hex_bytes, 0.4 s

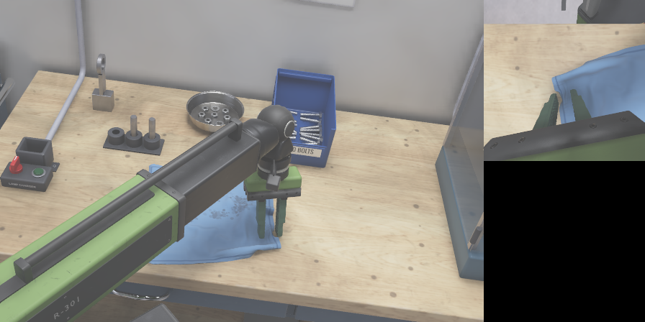R 154 971 916, 8 98 -17, -98 5 -18, 27. Camera 987, 6 65 76, 100 -10 0

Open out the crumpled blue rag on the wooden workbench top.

8157EE81D79167C805D39
